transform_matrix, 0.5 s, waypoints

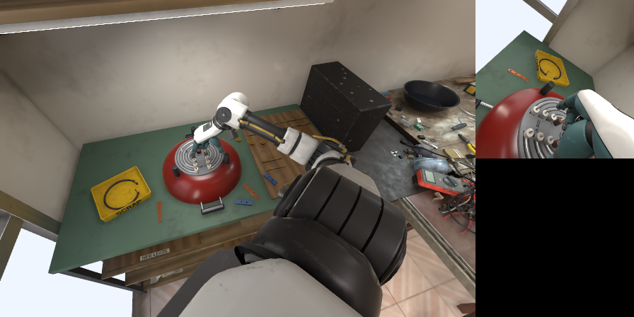R 430 -364 169, 1 4 -100, 71 71 4, 69, tips 15 -12 123, 16 102 125, 6 43 78, -10 40 66, -22 39 60. Base. Head -51 51. Camera 38 -65 732, 40 -49 -78, -78 -63 0
matrix: -0.708 0.706 0.012 0.430 0.706 0.707 0.038 -0.364 0.018 0.035 -0.999 0.169; gripper: 0.069; thumb: 0.015 -0.012 0.123; index: 0.016 0.102 0.125; middle: 0.006 0.043 0.078; ring: -0.010 0.040 0.066; little: -0.022 0.039 0.060
base: 0.000 0.000 0.000
head: -0.890 0.888

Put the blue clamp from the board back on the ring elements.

matrix: -0.634 0.773 0.013 0.428 0.773 0.633 0.026 -0.370 0.012 0.027 -1.000 0.173; gripper: 0.050; thumb: 0.015 0.003 0.124; index: 0.015 0.089 0.124; middle: 0.006 0.044 0.075; little: -0.021 0.039 0.060
